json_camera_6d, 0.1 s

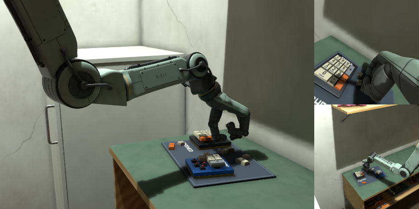R 211 110 1047, 2 97 23, 97 -8 23, 1, tips 22 41 129, 24 71 130, 8 52 89, -13 48 79. Camera 394, -2 -97 -23
{"arm": {"position": [0.211, 0.110, 1.047], "rotation": [-0.242, -0.220, 0.945, 0.970, -0.076, 0.231], "gripper": 0.001, "thumb": [0.022, 0.041, 0.129], "index": [0.024, 0.071, 0.130], "middle": [0.008, 0.052, 0.089], "ring": [-0.013, 0.048, 0.079]}}

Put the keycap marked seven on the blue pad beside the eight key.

{"arm": {"position": [0.216, 0.110, 1.053], "rotation": [-0.147, -0.226, 0.963, 0.989, -0.055, 0.138], "gripper": 0.007, "thumb": [0.022, 0.038, 0.129], "index": [0.024, 0.075, 0.130], "middle": [0.008, 0.052, 0.089], "ring": [-0.013, 0.048, 0.079]}}
